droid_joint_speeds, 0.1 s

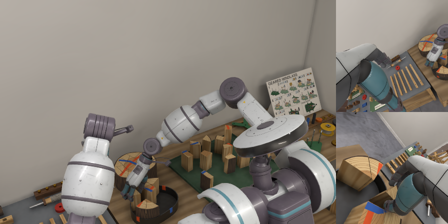R joints 137 3 -129 92 -22 23 106, 634 256 100, 15 8 -98, -33 94 3, 45, tips 21 25 153, 30 89 155, 5 92 154. L joints 107 94 -30 122 100 -101 31, 433 476 515, 0 0 -100, -100 0 0, 119, tips 21 14 152, 30 -130 154, 6 -130 154. Torso joints 459. Base. Camera -606 812 1368, 73 -44 -52, -52 -85 -1

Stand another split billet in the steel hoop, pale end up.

[0.00, 0.00, 0.00, 0.00, 0.00, 0.00, 0.00, 0.62, -0.002, 0.017, 0.000, 0.005, -0.010, 0.004, 0.000, -0.011, 0.000, 0.00, 0.00, 0.00, 0.00, 0.00, 0.00, 0.00, 0.00, 0.000, 0.000, 0.000, 0.000, 0.000, 0.000, 0.000, 0.000, 0.000, 0.000, 0.000, 0.000, 0.00]
